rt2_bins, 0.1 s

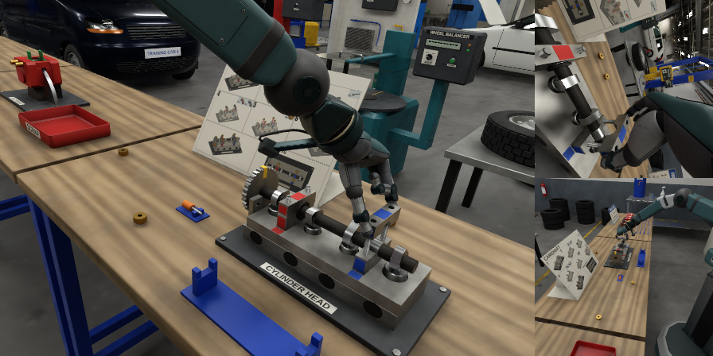R 294 -742 995, -31 -40 -87, 79 -62 1, 50, tips 16 3 125, 16 90 126, 6 45 62. Base. Camera -183 -583 1279, 89 2 -45, 5 -100 7

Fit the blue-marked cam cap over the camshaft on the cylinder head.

0 128 129 121 128 128 128 163 128 128 128 128 128 128 128 128 128 128 128 128
